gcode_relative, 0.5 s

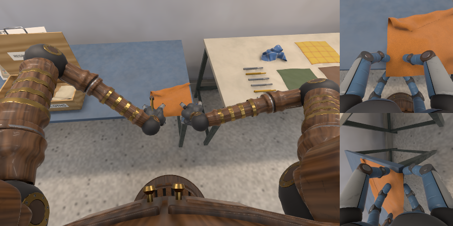R 582 -161 6, 66 -1 -75, -52 71 -47, 56, tips 0 -38 178, 38 0 177, 0 38 177, -36 0 178. L 581 55 6, 67 -1 -74, 52 -71 48, 55, tips 0 38 178, 37 0 177, 0 -37 177, -37 0 177. Base. Camera 105 -6 793, 51 -3 -86, -7 -100 0

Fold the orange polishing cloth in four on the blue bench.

T1 G91 G1 X-3.1 Y0.1 Z5.8 A0.0 B0.0 C0.0 S43.3
T1 M100 (thumb) 0.0 7.5 0.3
T1 M100 (index) -7.2 0.0 0.4
T1 M100 (middle) 0.0 -7.3 0.3
T1 M100 (ring) 6.5 0.0 0.2
T2 G91 G1 X-3.3 Y0.4 Z6.0 A0.0 B0.0 C0.0 S46.5
T2 M100 (thumb) 0.0 -5.5 0.5
T2 M100 (index) -3.6 0.0 1.0
T2 M100 (middle) 0.0 5.6 1.0
T2 M100 (ring) 3.7 0.0 1.0
